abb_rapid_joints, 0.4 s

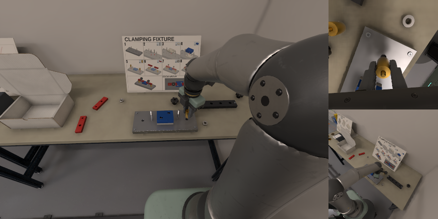R joints -32 3 -30 122 2 56 62, 411 25 70, 0 0 -100, -86 -50 0, 23. Torso joints 418. Camera 11 147 547, 66 -2 -75, -4 -100 0
MoveAbsJ [-32.5,2.8,-29.6,122.1,1.9,55.5,61.5], vmax, fine, tool0;
g_MoveTo 22.9;
Set_torso [417.8];

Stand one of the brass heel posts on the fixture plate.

MoveAbsJ [-32.2,3.6,-29.6,122.9,2.5,54.0,61.0], vmax, fine, tool0;
g_MoveTo 13.5;
